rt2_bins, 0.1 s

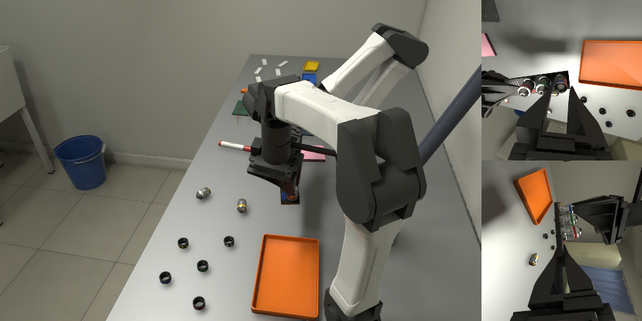R 221 -69 133, 24 94 -23, -4 25 97, 7. L 195 38 151, 3 -24 -97, 17 96 -23, 31. Camera 153 681 687, 19 -79 -59, -98 -22 -3

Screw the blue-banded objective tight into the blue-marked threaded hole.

0 128 128 128 128 128 128 255 128 128 128 127 138 169 151
